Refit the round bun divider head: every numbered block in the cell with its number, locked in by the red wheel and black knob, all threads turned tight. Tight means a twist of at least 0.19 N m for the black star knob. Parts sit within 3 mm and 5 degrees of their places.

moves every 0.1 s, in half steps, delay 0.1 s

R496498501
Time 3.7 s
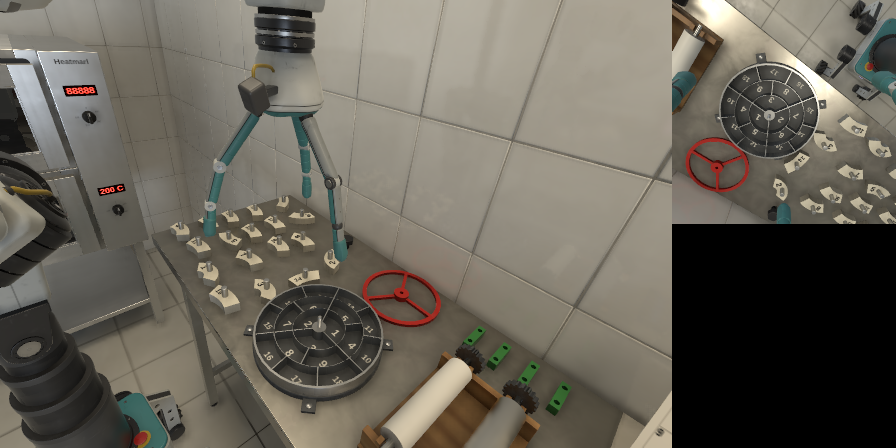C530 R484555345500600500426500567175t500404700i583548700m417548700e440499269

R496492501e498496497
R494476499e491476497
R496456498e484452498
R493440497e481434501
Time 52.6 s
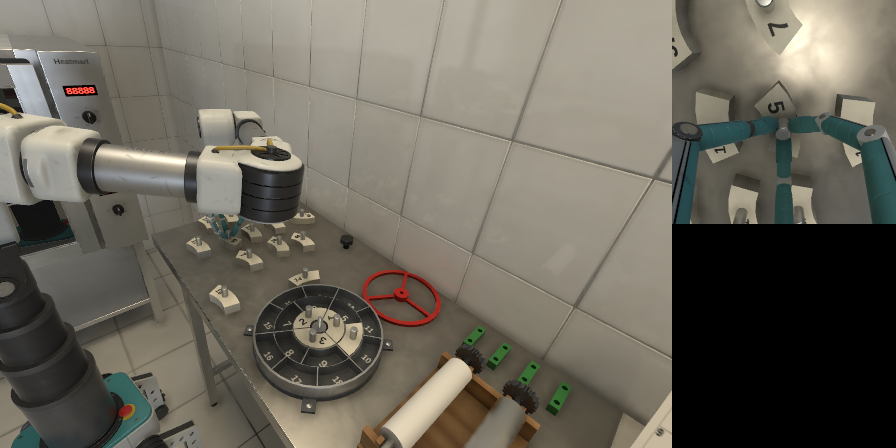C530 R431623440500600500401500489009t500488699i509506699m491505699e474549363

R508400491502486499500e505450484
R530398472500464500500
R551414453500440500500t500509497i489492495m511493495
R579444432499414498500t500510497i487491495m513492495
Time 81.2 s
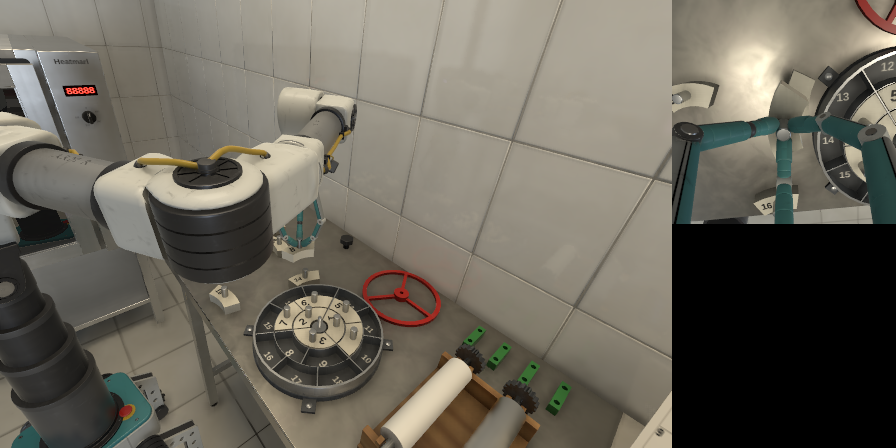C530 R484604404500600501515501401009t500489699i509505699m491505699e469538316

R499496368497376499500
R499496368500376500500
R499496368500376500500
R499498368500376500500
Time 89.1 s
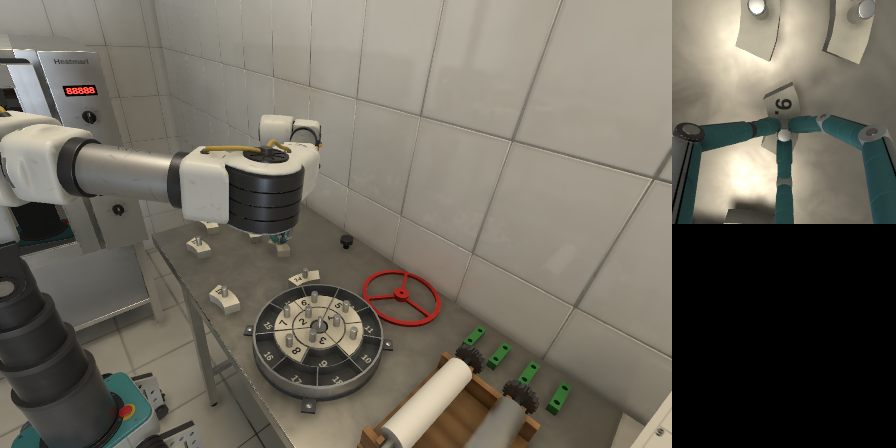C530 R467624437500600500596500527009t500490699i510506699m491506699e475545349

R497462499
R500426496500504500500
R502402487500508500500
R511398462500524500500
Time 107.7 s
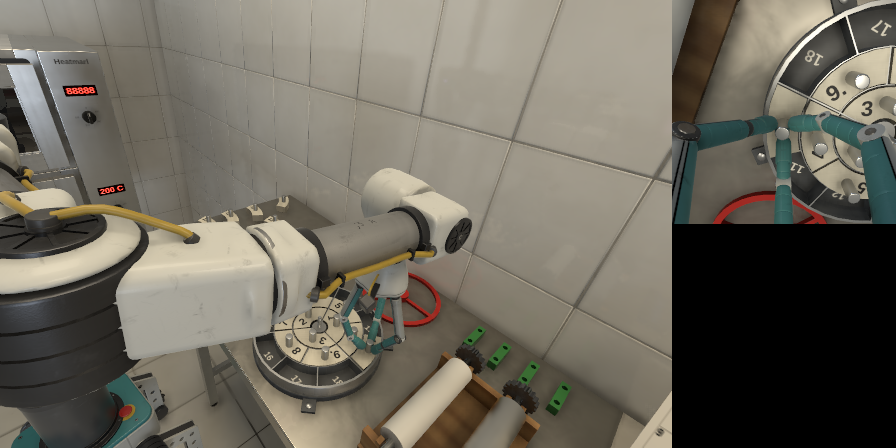C530 R521619350499600500440499580013t500486699i511505700m489506699e454537290

R455454530500486500500t500493500i508505500m493504500
R432472550500478500500t500493500i508505500m492505500
R404486570500468500500
R383494587500462500500
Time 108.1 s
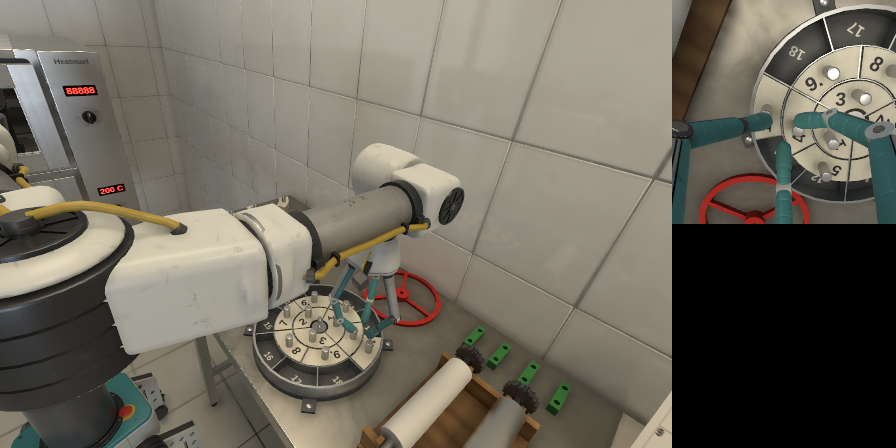C530 R516612354499600500435499576027t500479699i517509700m483510699e453537289

R370496594500458500500
R364498600500456500500
R364498600500454500500
R362498601501454502500
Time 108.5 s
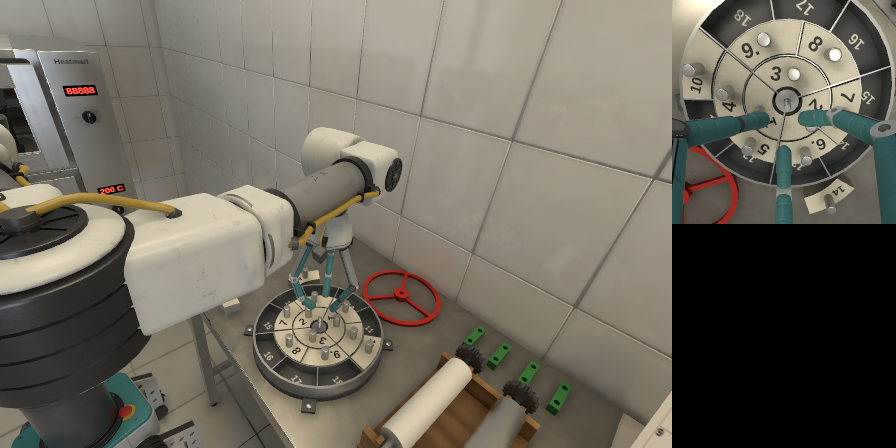C530 R497612369500600500420500560032t500478699i520511700m481511699e454537290

R364496600501454502500
R364496600501456502500
R364496600501456502500e547510575
R364498600501456502500e550506589
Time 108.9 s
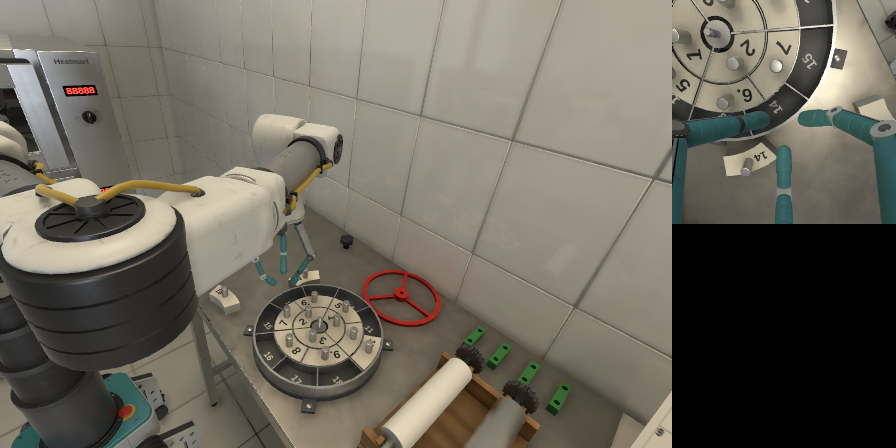C530 R475612385500600500407500537032t500478699i520511700m481511699e460538298

R364498600500454500500
R364498600500454500500
R363498598500454500500
R363498598501456502500
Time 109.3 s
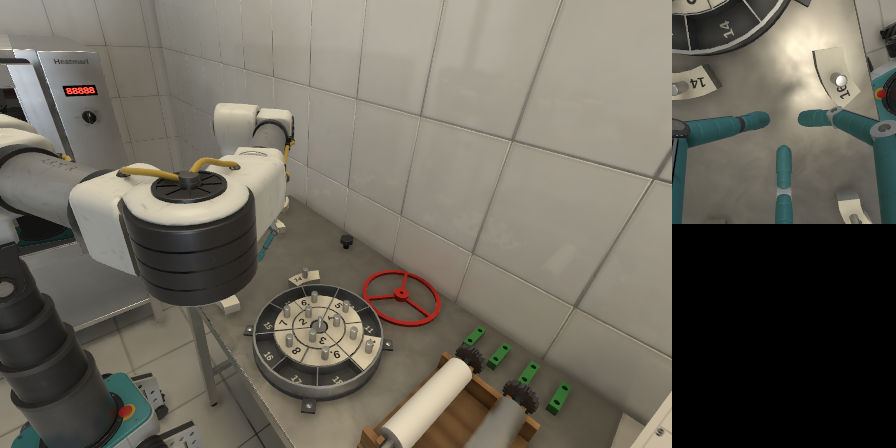C530 R453612402501600500401501512032t500478699i520511700m481511699e468539315

R363498598501456502500e531508657
R364498597501456502500e520506666
R373504592500458500500e511504662
R386510583500462500500
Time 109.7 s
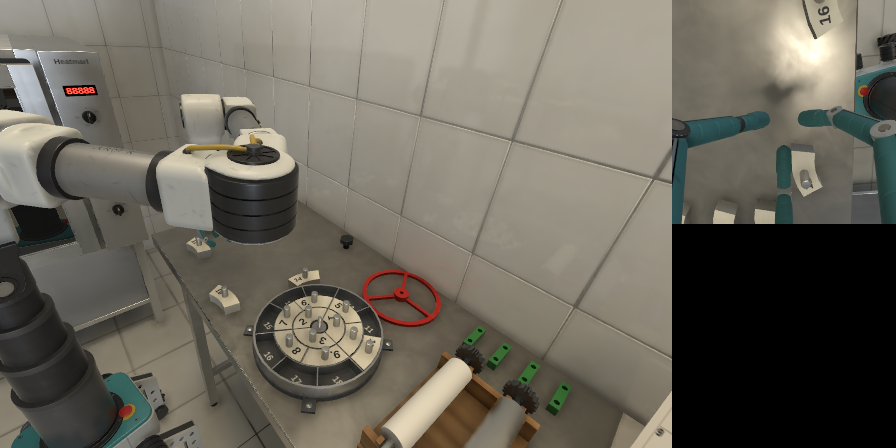C530 R431612418500600500401500487032t500478699i520511700m481511699e475541342

R412518564501470502500
R437522543501480502500
R464518522
R483510510
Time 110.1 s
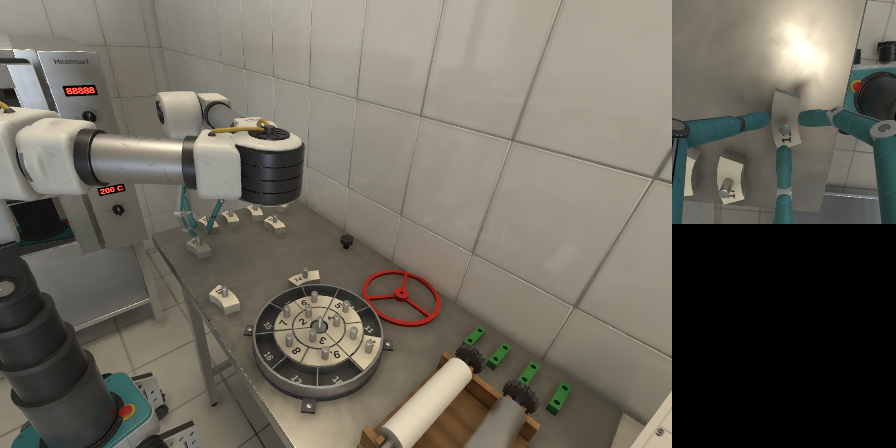C530 R416615430500600499405500469032t500478699i520511700m480511699e474543364

hold
hold
hold
R497508499t500502500i497499500m502499500
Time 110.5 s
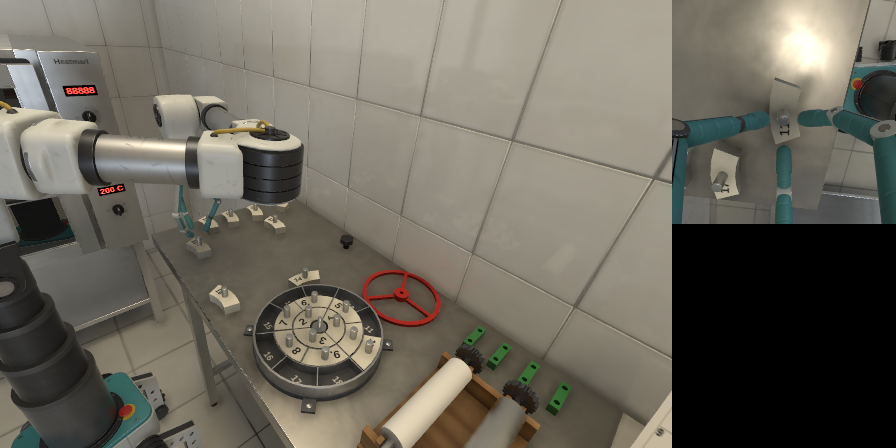C530 R414616431500600500405500468032t500478699i520511700m481511699e474544366

R497520499t500504500i495498500m504498500
R497534499t500504500i495497500m504498500
R497540499t500504500i495497500m504498500
R497536499t500504500i495497500m504498500
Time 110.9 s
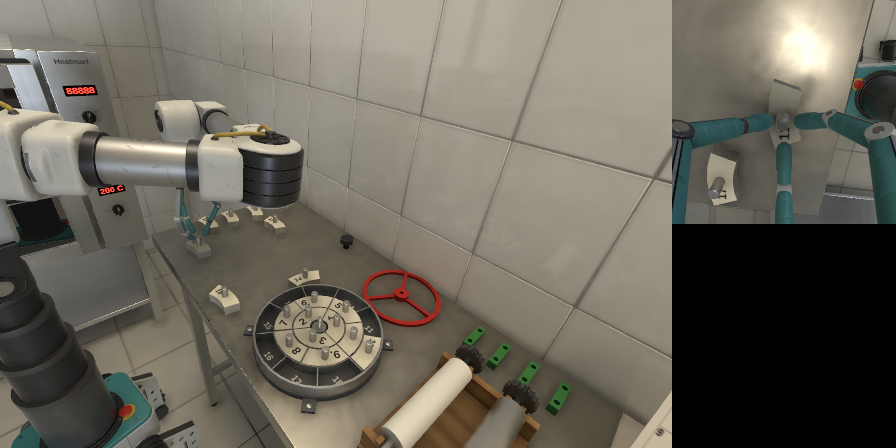C530 R414620431500600500405500468022t500482699i515508700m484509699e474545366

R497526499t500504500i495497500m504498500
Rt500504500i495497499m504497500
Rt500504500i495497499m504497500
Rt500499500i499500500m504498500
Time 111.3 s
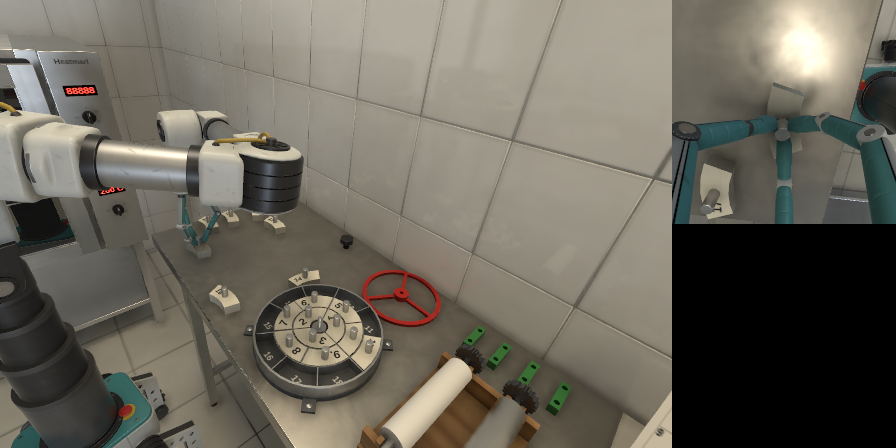C530 R414624431500600500405500468012t500487699i509505700m489506700e474548366

Rt500502499i497498499m503498499
Rt500507498i491495497m508496497
R497500499t500509498i489494496m509495496
Ri490494496
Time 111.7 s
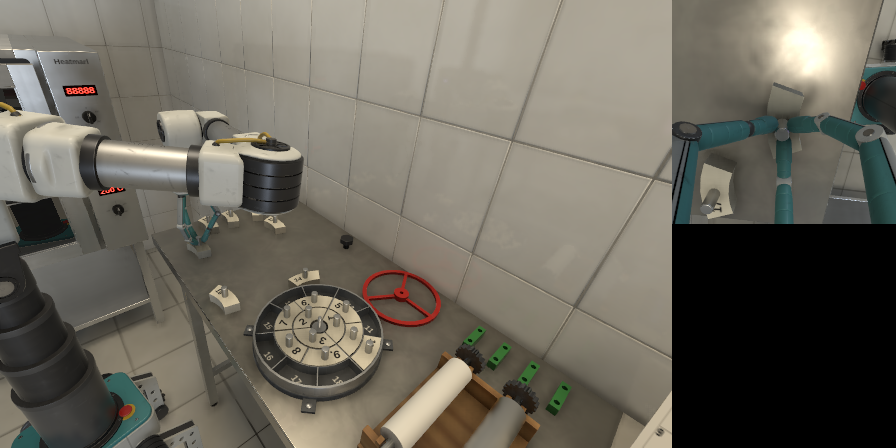C530 R414624431500600500405500468010t500487699i508505700m490506700e473548366

Rt500507498
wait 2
R497482499
R497462499t500508497i490492495m510494496
R502428499t500507497i491493496m509495496
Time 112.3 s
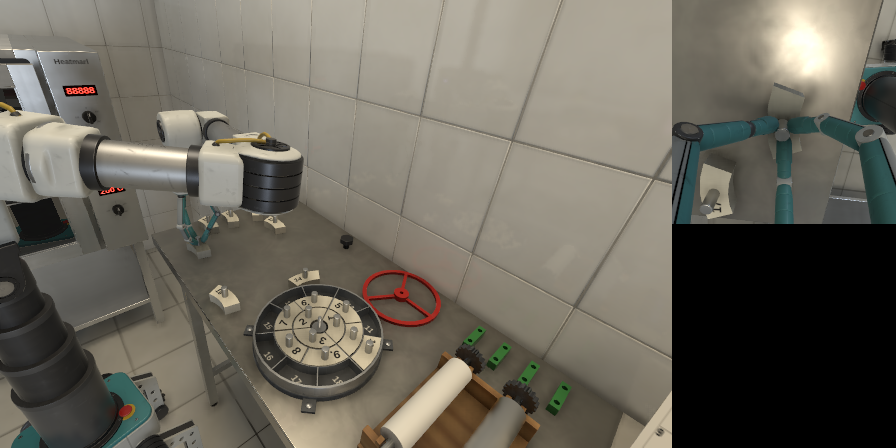C530 R414624431500600500405500468009t500488699i508505700m490506699e474548366

R509402492
R532398480500506500500i490493496m509494496e507448452
R560412464500510500500t500509497i489493495m510494495
R591442446500516500500t500510497i487492494m512493495
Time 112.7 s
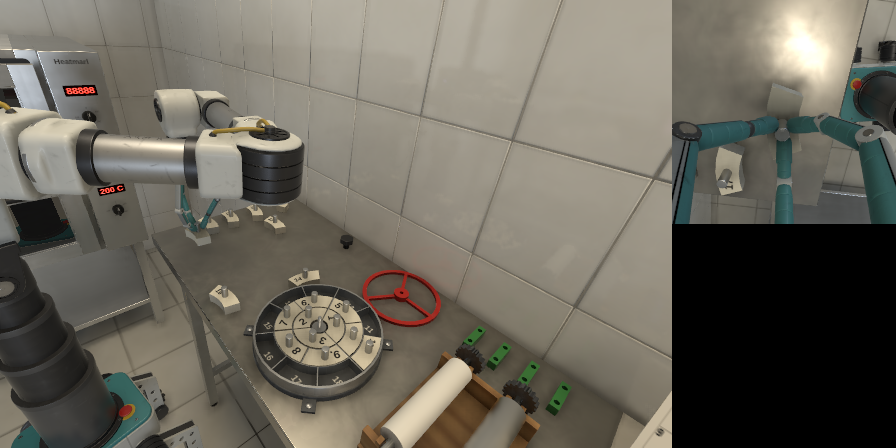C530 R416611430500600500405500468009t500487699i508505699m491506699e474542364

R616470430500520500500i487491494
R632488421500524500500
R639496417500524500500
R641496416499524498500
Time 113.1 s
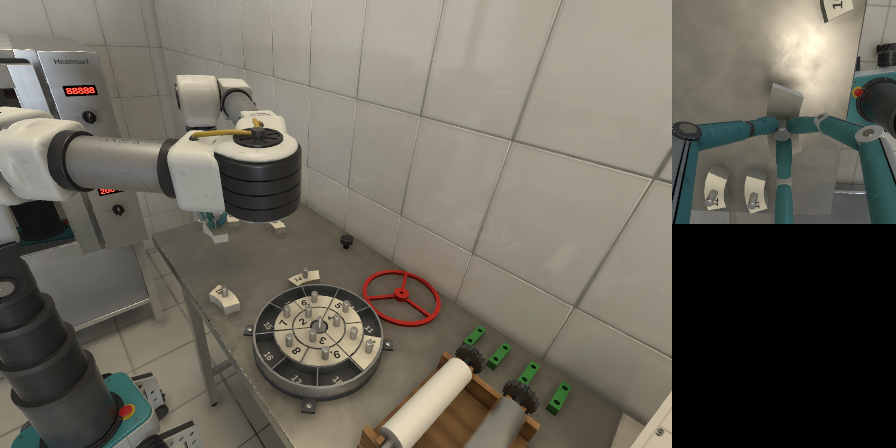C530 R433604420499600501402500478009t500488699i508505699m491505699e475538342

R641498416499524498500
R641496416499526498500
R641496416499526498500
R641496416499526498500i488493495m512491495
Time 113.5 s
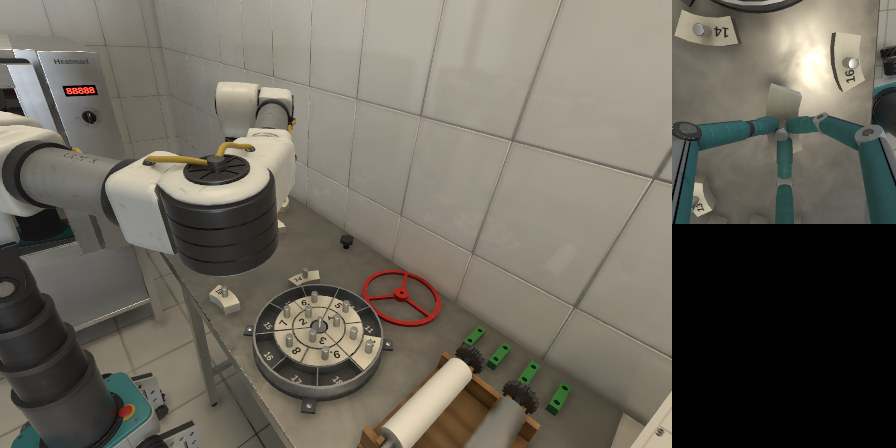C530 R457604407499600501400499492009t500487699i508504699m491506699e470539319

R641498416499524498500
R643498415499524498500
R643498415499524498500
R643496415499526498500
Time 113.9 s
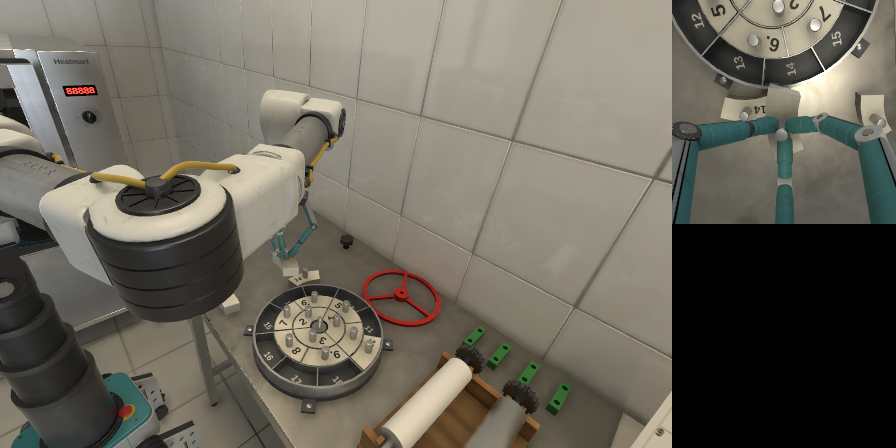C530 R480604393499600500400499506009t500487699i508504699m491506699e464538306

R643496415499526498500m511490495
R641496416499524498500
R636496419501524497500
R618500429501520497500
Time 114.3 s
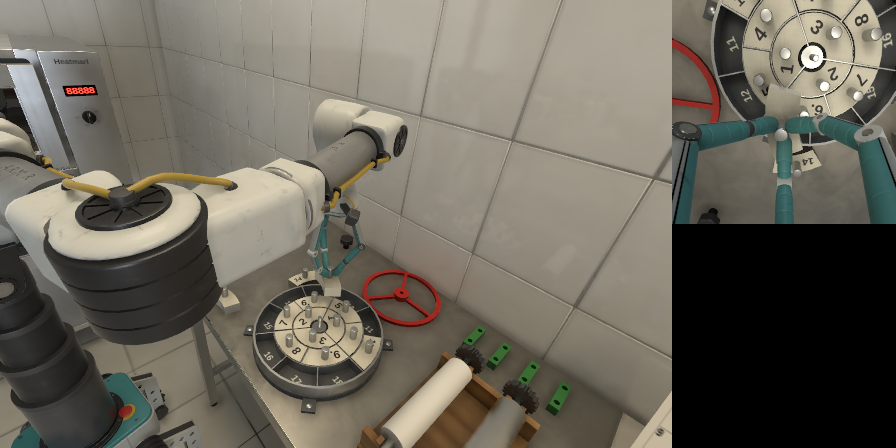C530 R504604379499600500402499520008t500487699i507504699m491506699e462538301

R596506441501518497500
R562526460
R536542478498508497500
R515548489
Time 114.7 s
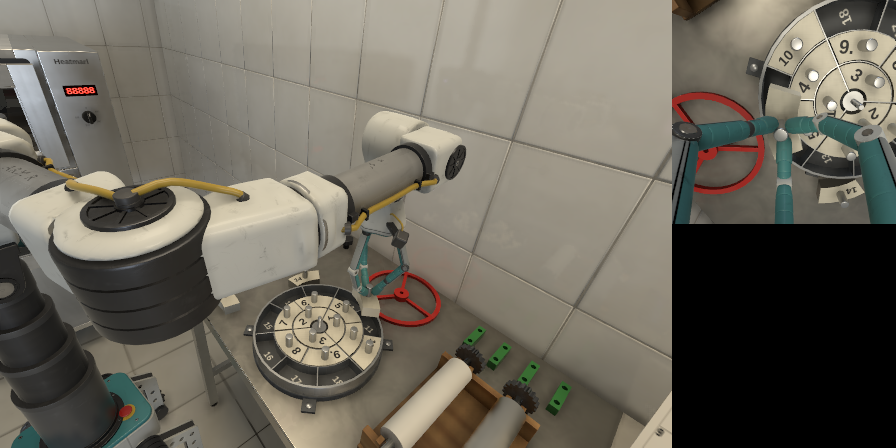C530 R522606369499600501405499530008t500487699i507504699m491506699e462538302

R502540496i488494495m511489495
R497526499
hold
hold
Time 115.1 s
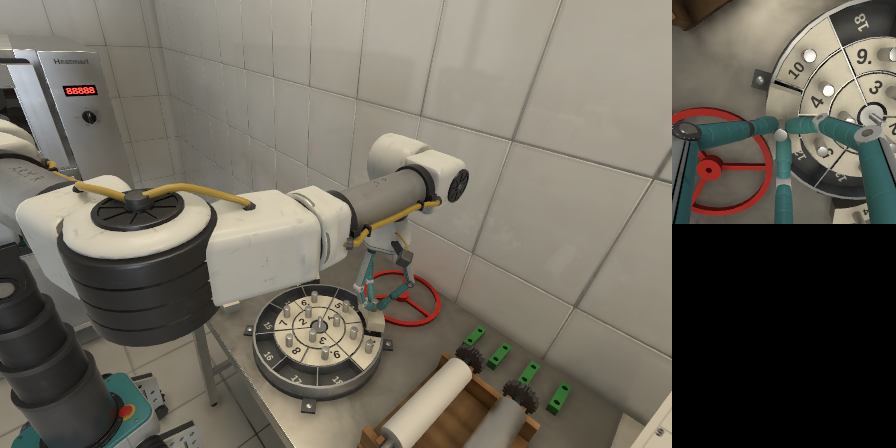C530 R524613368500600500405500532009t500487699i507504699m490505699e462539302

hold
hold
R496498500502500499500
R493500499
R492502498503502498500
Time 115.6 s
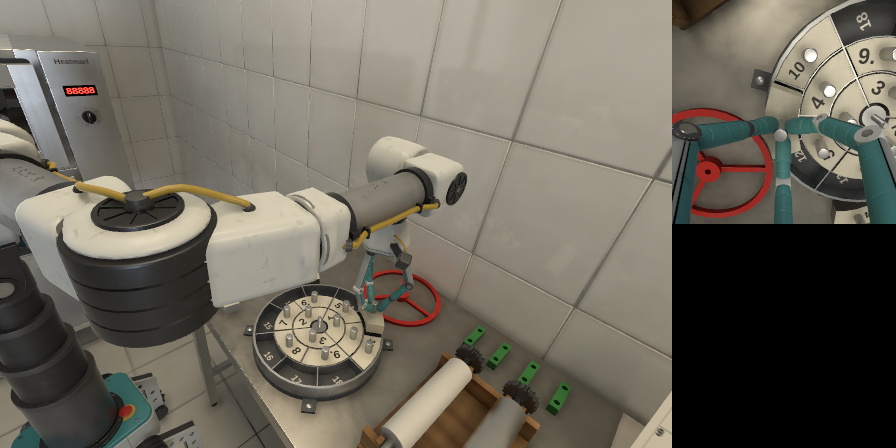C530 R524614368500600500405500532009t500487699i507504699m490505699e462539302

R494504497
R495506498
R496506500
R497506502
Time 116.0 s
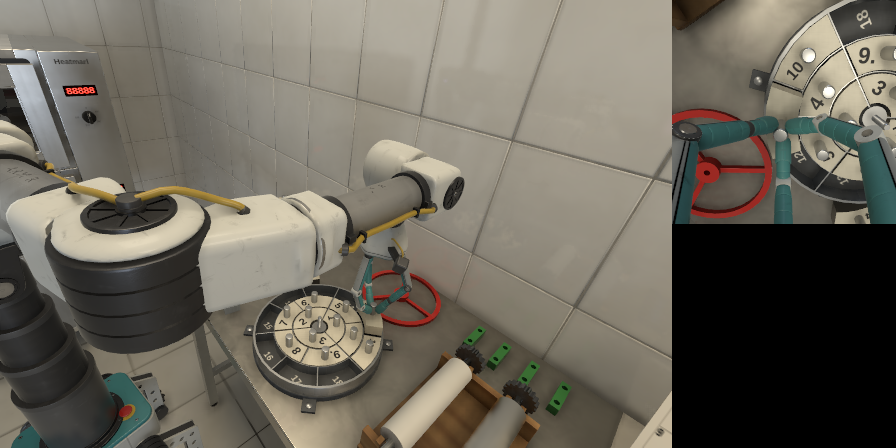C530 R523615367501600502405500532009t500487699i507504699m490505699e461539301

R497504499
R497504499
R497506499
R496510500
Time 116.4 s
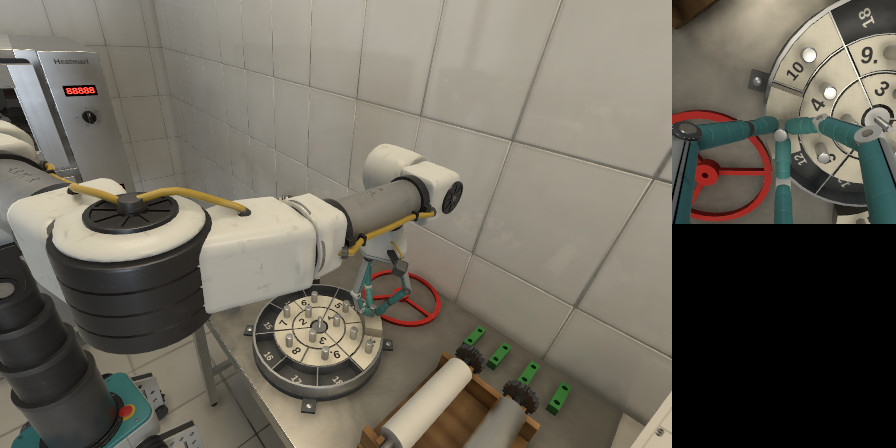C530 R523617368501600502405500533009t500487699i507504699m490505699e461539301

R496512500t500511496i490493495
R496512500
R497512499
R497512499
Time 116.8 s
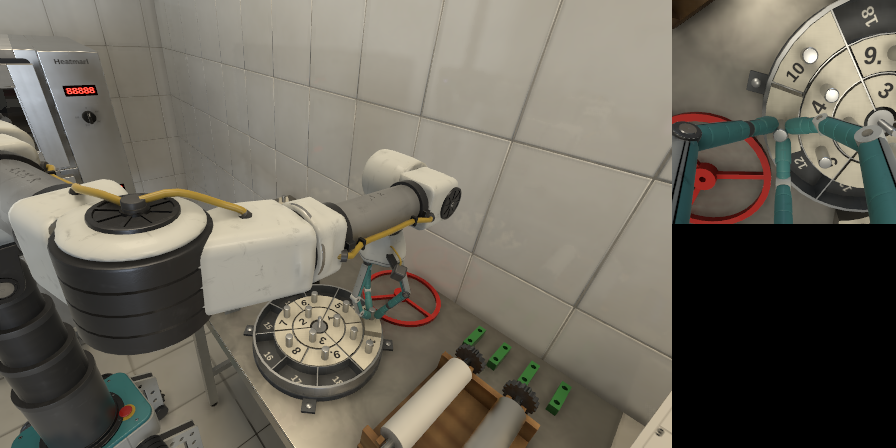C530 R523619368501600502405500533008t500487699i507504699m490505699e461539301

R497510499
hold
hold
hold
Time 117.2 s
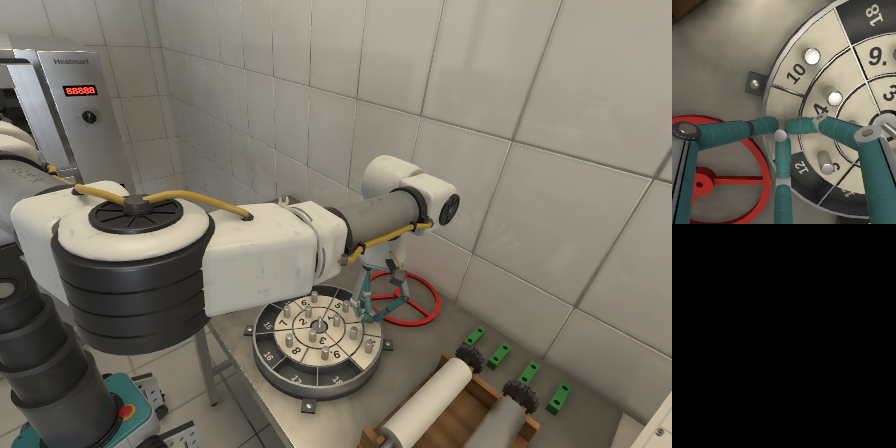C530 R523621368501600502405500533008t500487699i507504699m490505699e462540301

Rt500506498i494496498m507493497
R496494500t500501500i499499500m501499500
R496482500t500499500i501500500m499500500
R497466502t500499500i501501500m499501500
R492450507t500498500i502501500m499501500
R483442514500498500500t500498500i502501500m498501500
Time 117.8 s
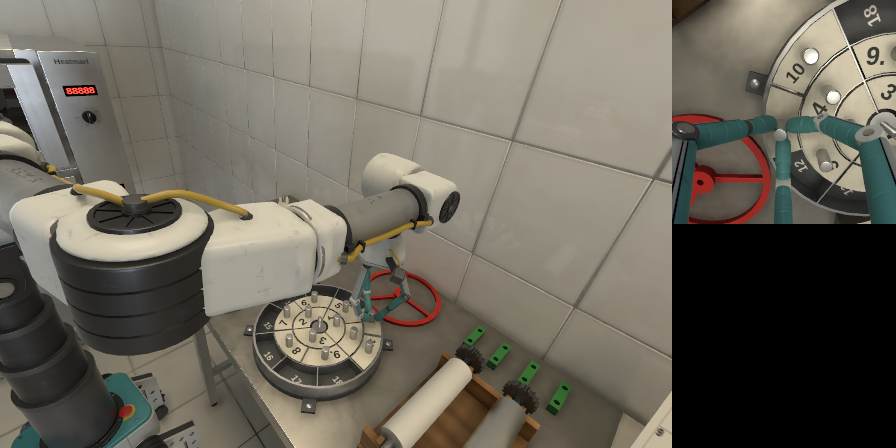C530 R523619368501600502405500533012t500485699i508504699m488506700e461540301

R464454534500494500500t500493500i509505500m493504500
R444472555500488500500i509506500m493504500
R422486581500484500500i507505500
R402494599500480500500i503502500m498502500
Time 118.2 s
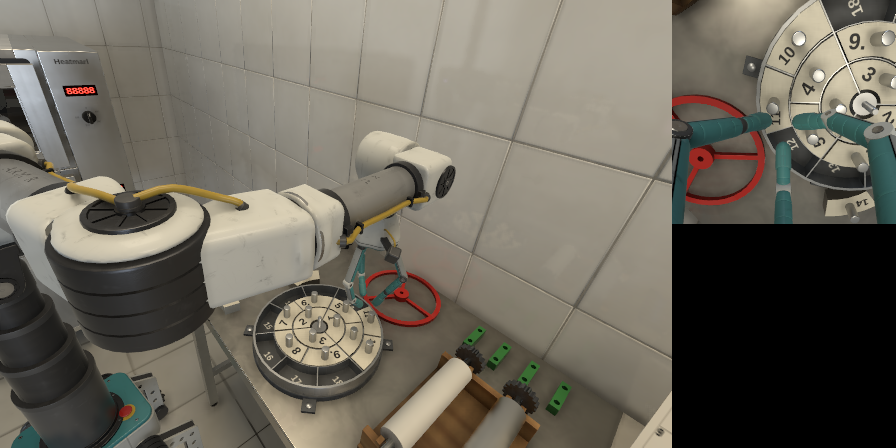C530 R519612372501600502405500530027t500479699i516509699m482509700e462539301

R390496610498478501500
R384498616498478501500
R385496618498478501500
R383498619500478500500e530512570
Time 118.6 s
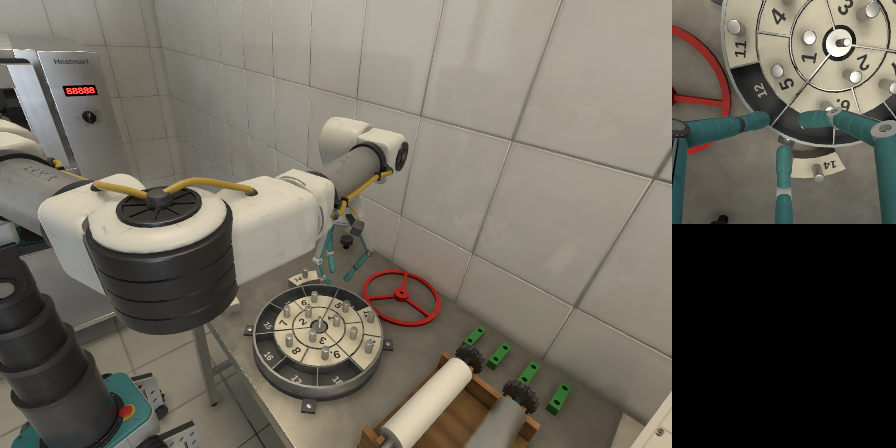C530 R503612389501600501402501519032t500478699i519511699m480511700e465540307

R382498617500476500500e531510579
R384496616500476500500e530510586
R384496616501476502500e529510596
R385496618501478502500
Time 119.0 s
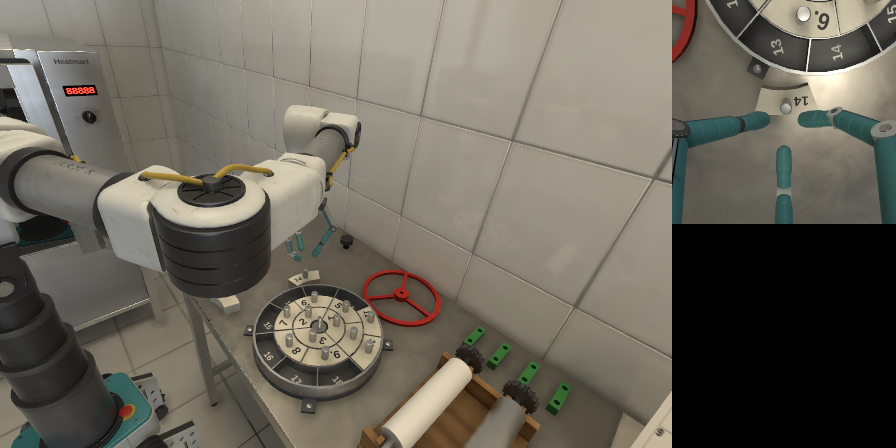C530 R485612408501600501400501506032t500478699i519511699m480511700e470542320

R382496617501478502500
R382496617500478500500
R382496617500476500500
R385498618500476500500
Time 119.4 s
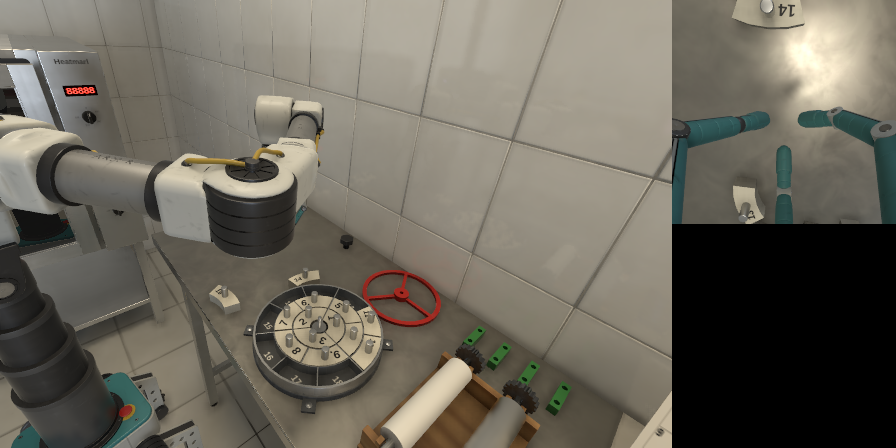C530 R466612427500600501400501493032t500478699i519511699m480511700e474544339

R385498618500476500500
R384498616500478500500
R384498616500478500500e477506642
R384498616500478500500e469502640
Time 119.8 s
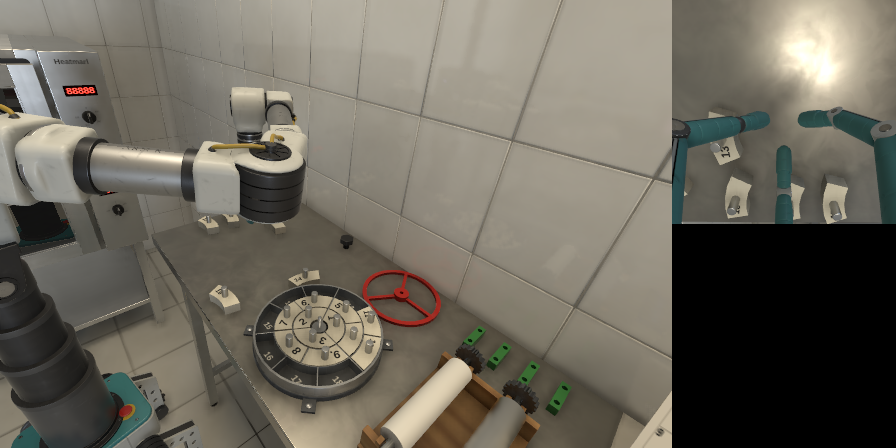C530 R448612447501600500402501480032t500478699i519511699m480511700e474547363

R392504609500478500500e463502629
R403510596501480502500
R426518572501486502500
R448522550503490501500
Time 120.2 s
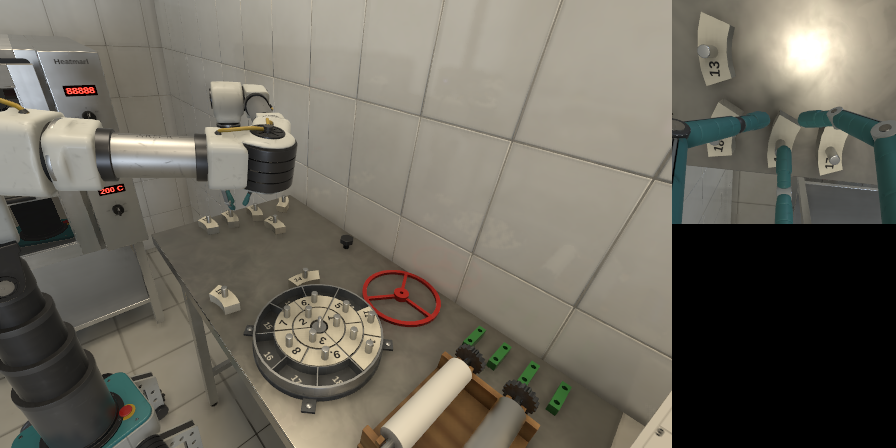C530 R431613465500600499405500468032t500478699i519511699m480511700e468547385

R469518527
hold
hold
R497500499500500500500
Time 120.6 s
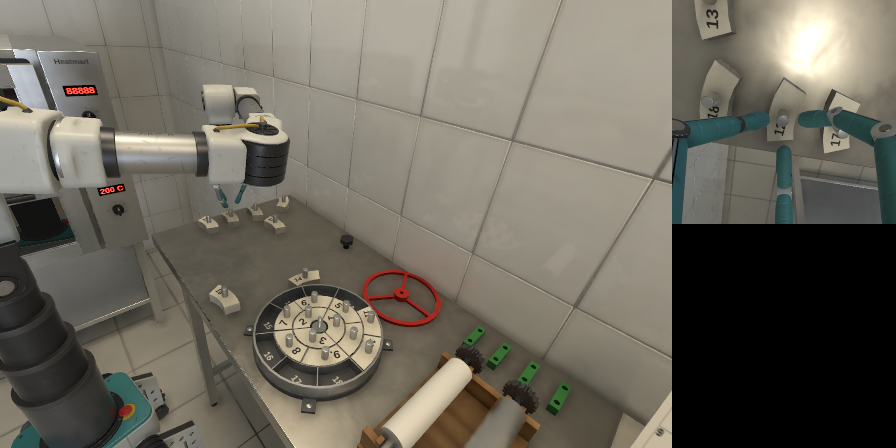C530 R424616471500600500407500464032t500478699i519511699m480511700e465549392

R497498499
hold
R497504499t500504500i496498500m505497500
R497514499
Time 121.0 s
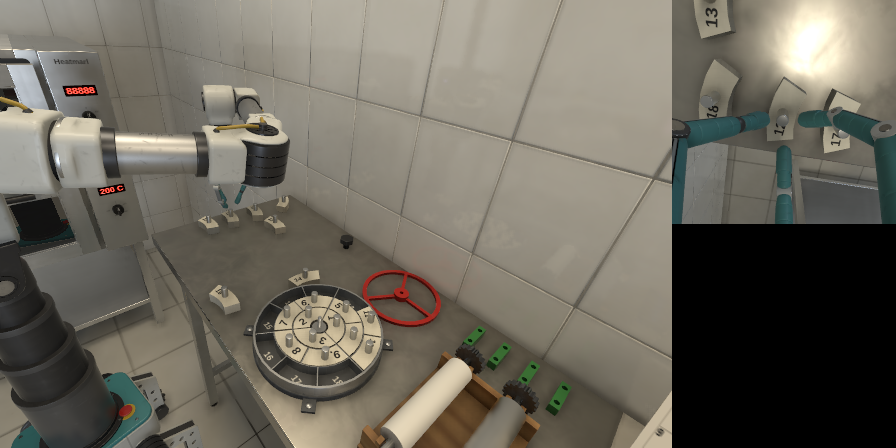C530 R424616471500600500407500464031t500478699i519511699m480511700e465549393

R497528499t500504500i496498500m505497500
R497538499t500504500i496498500m505497500
R497538499t500504500i496498500m505497500
R497530499t500504500i496498500m505497500
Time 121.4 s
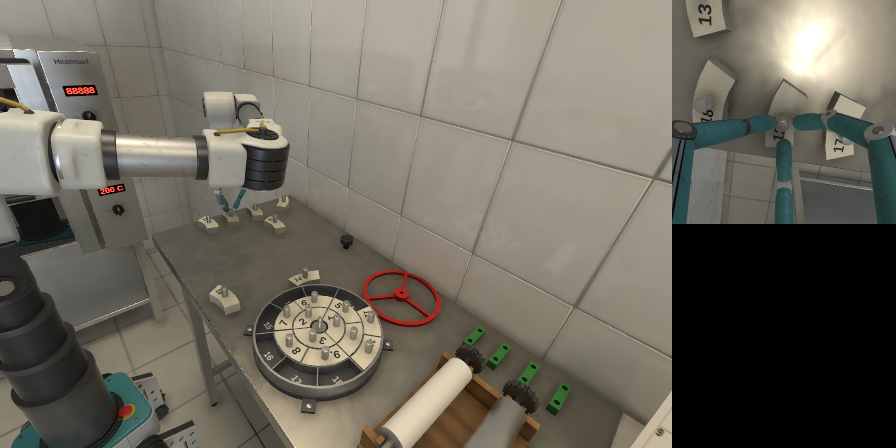C530 R424621471500600500407500464017t500484699i513508699m488507700e465551392

R497518499t500504500i496497500m505497500
Rt500499500i496497500m501500500
Rt500501500i500499500m502499499
Rt500505498i495497497m507496497
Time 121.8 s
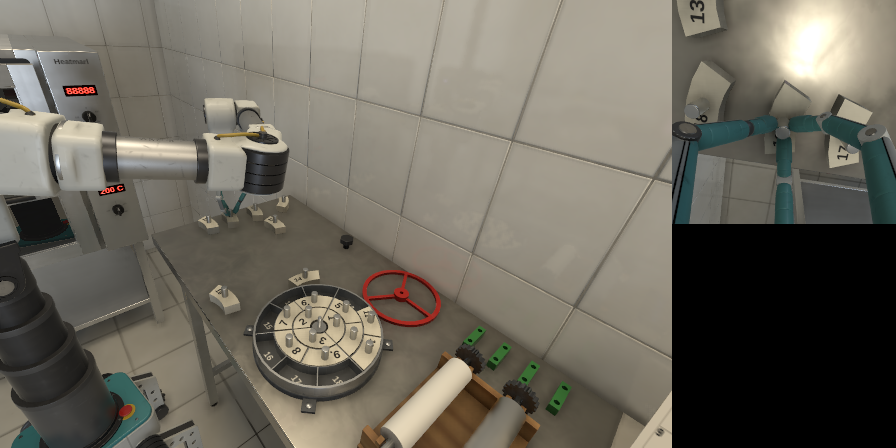C530 R424624471500600500407500464012t500485699i510506700m490506700e465553392

R498500501t500509497i491495496m511493496
hold
hold
Rm509494496
R497496499t500508498i491494497m509493496
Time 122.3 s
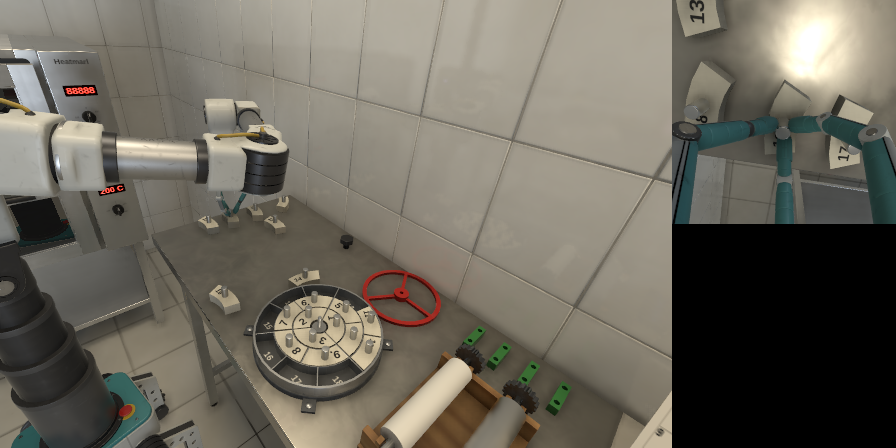C530 R424624471500600500407500464009t500487699i509506699m492505699e465553392

R497482499
R497462499i490494496
R501428497t500509497m510493496
R506402490
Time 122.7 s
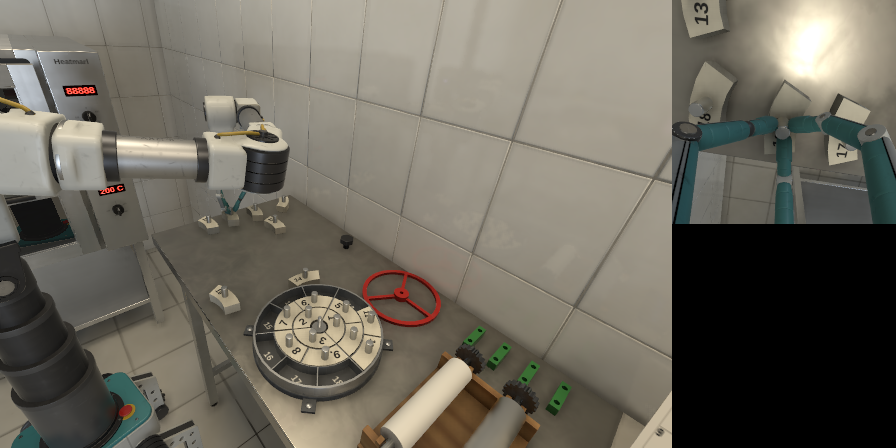C530 R424621471500600500407500464009t500487699i509505699m492505699e465552392

R525398472500498500500t500510497i489493496m511492495
R546412451500496500500t500511496i488492495m512491494
R574442424500492500500m513491494
R594468403499490498500
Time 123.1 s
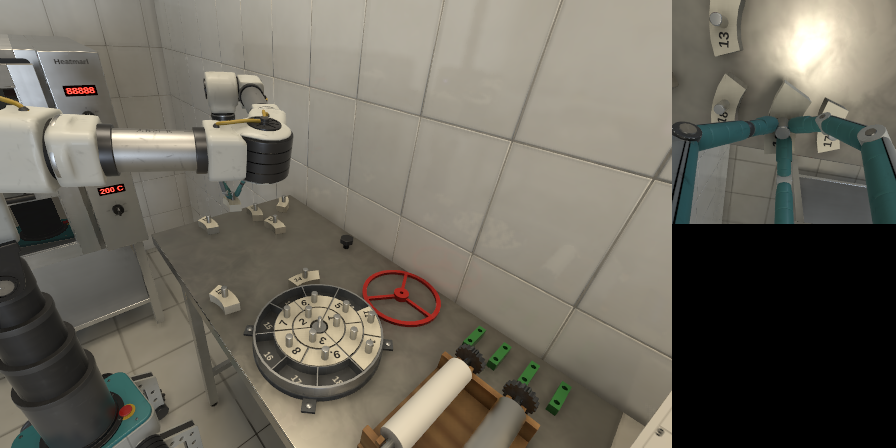C530 R429606467500600501407500463009t500487699i509506699m492505699e467545388

R608486391499490498500
R614494385498490501500
R615498382498490501500
R616498384498490501500
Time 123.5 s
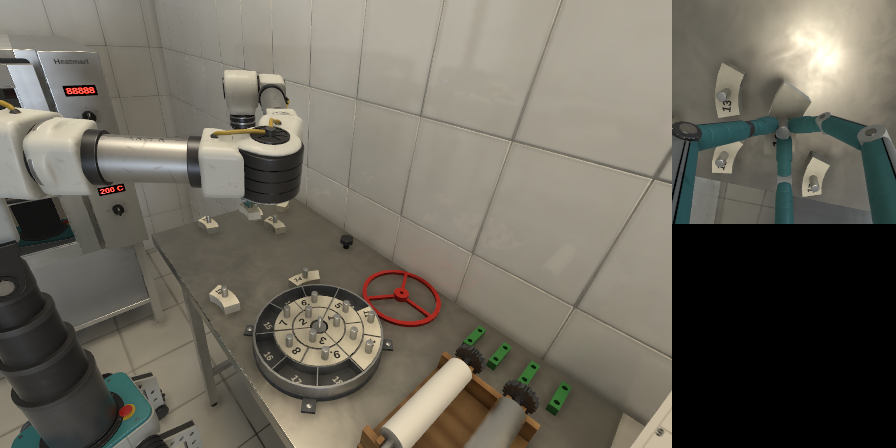C530 R447604449500600501409500458009t500487699i509506699m492505699e473544368

R616496384499490498500
R616496384499490498500
R615496382499490498500e490486368
R615496382499490498500e484484378
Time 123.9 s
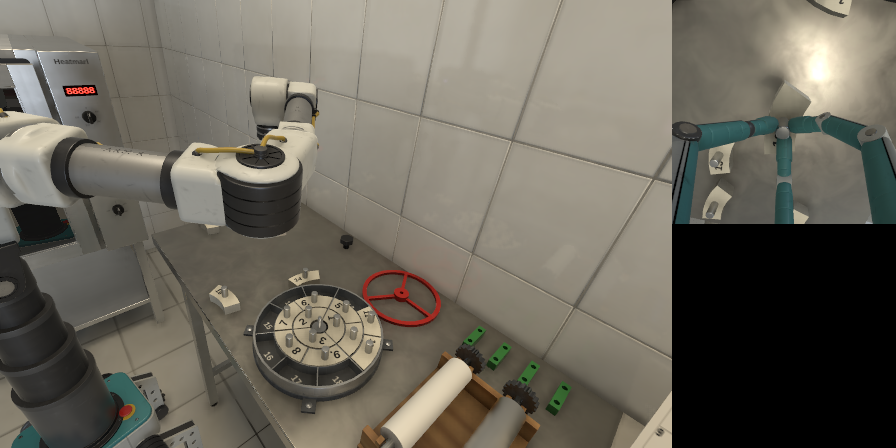C530 R467604430499600500412500453009t500488699i509506699m492505699e475543345

R616496384499490498500
R616496384499490498500t500510497m512490495
R616496384499490498500
R615496382499490498500
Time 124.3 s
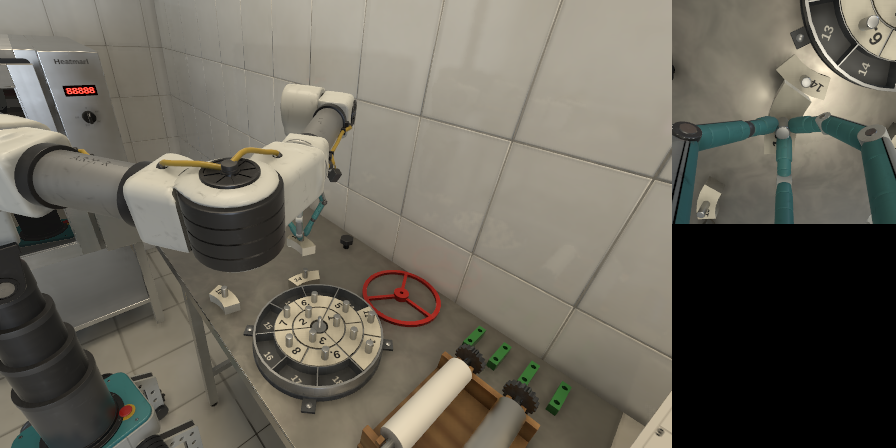C530 R486604411500600500415500448009t500487699i509505699m492504699e472541326

R613496383500490500500
R611498387500490500500
R596502402499492498500
R578508419499494498500
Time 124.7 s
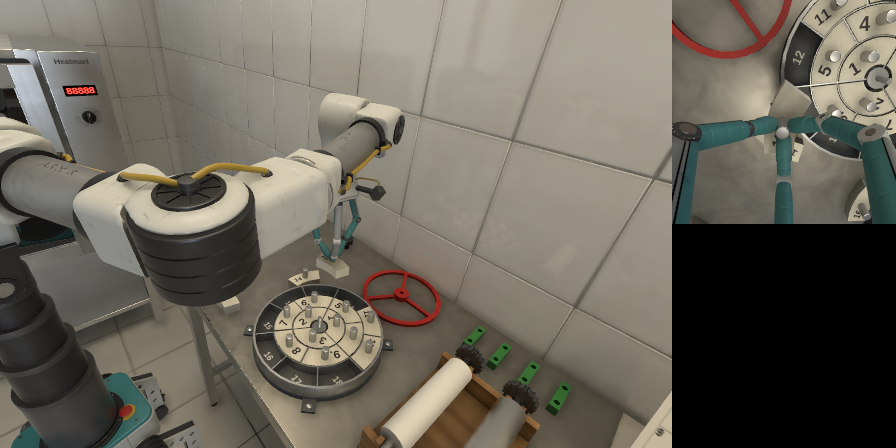C530 R505604393499600500418500443009t500487699i509505699m492504700e468540313

R550526446499496498500
R529542470
R511546487
R502540495
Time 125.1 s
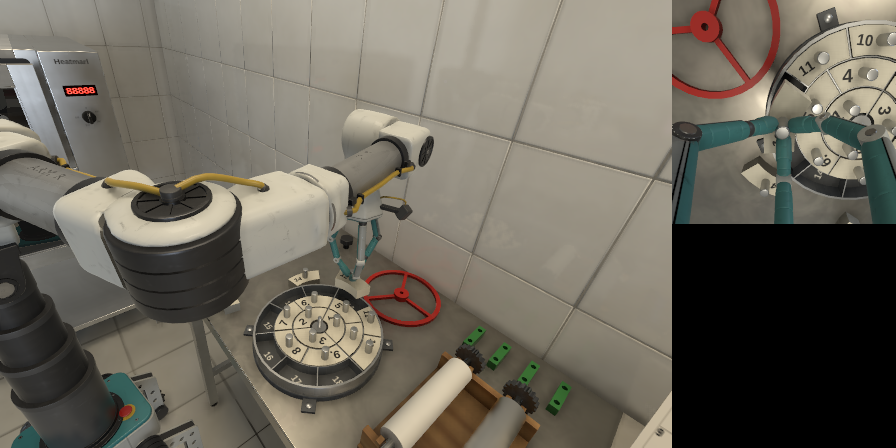C530 R514609384499600500419500441009t500487699i509505699m492504700e466540309

R497524499i488491494
hold
hold
hold
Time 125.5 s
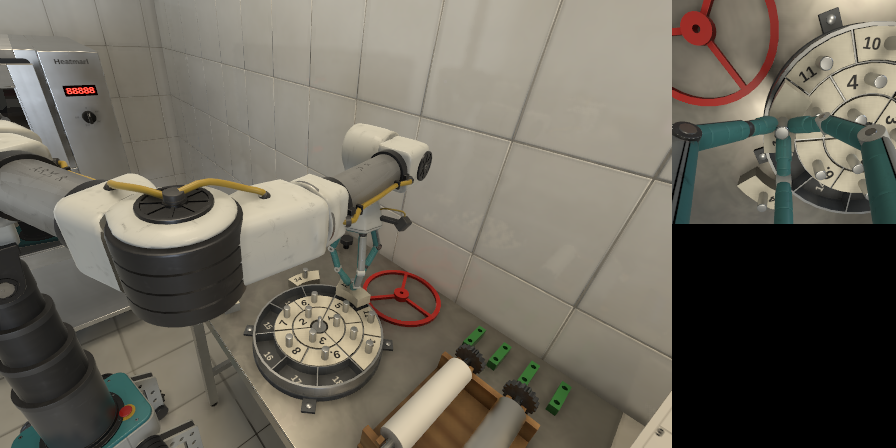C530 R514613383500600500419500441009t500487699i509505699m492504700e466541308

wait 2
R496500498503498501500
R496504498505496502500i489491495
R496506498505496502500
R496508498
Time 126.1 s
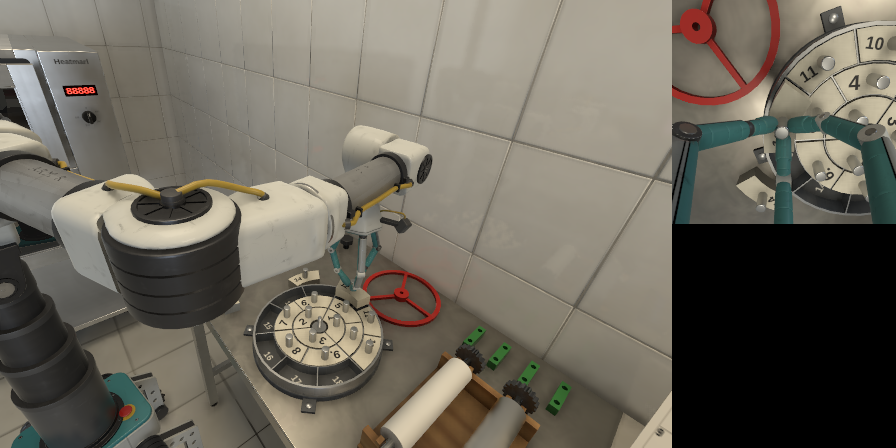C530 R514614383499600502420500440009t500487699i509505699m492504700e465541308

R497508499
R497506499
R497504499
R496504500
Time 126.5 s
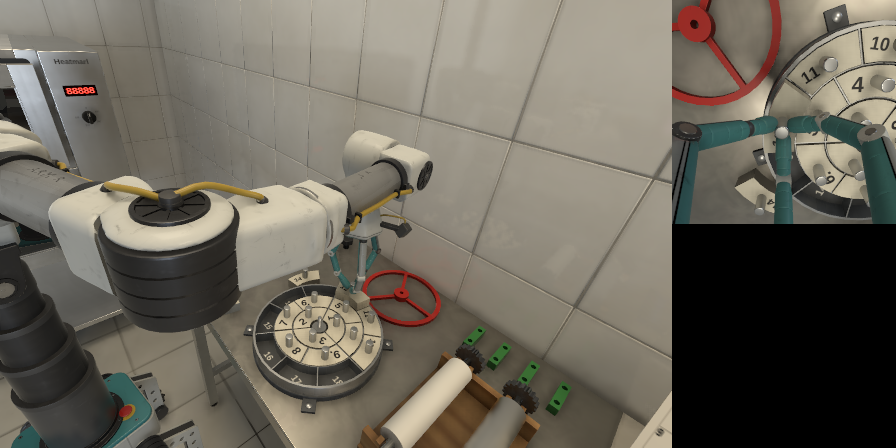C530 R514616383499600503420501440009t500487699i509505699m492504700e465541307

R496506500
R496508500
R497510499
R497512499
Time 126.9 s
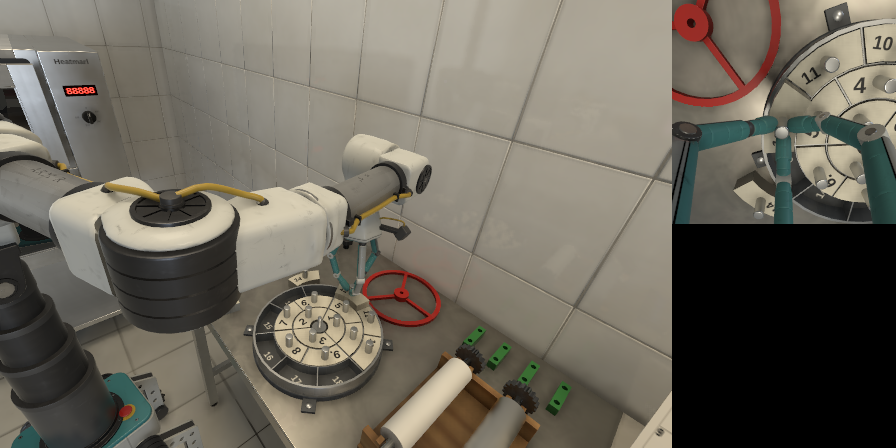C530 R514618383499600503420501440009t500487699i509505699m492504700e465541307

R497512499
R496512500
R496510500t500511496m511490494
R496508500
